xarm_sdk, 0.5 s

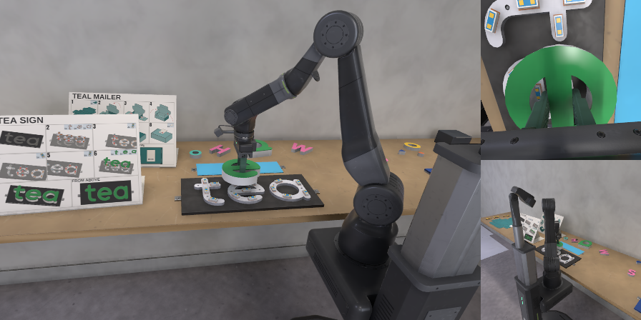R 392 313 85, 0 -1 -100, 100 0 0, 29. Base. Camera -529 520 586, 88 -19 -44, -18 -98 6
arm.set_servo_cartesian([392.3, 312.7, 85.3, -180.0, 0.3, 89.9])
arm.set_gripper_position(226)
base.move(0.0, 0.0, 0.0)

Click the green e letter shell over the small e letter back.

arm.set_servo_cartesian([348.0, 298.2, 69.6, -179.9, 0.3, 89.9])
arm.set_gripper_position(0)
base.move(-0.2, 0.1, 0.0)
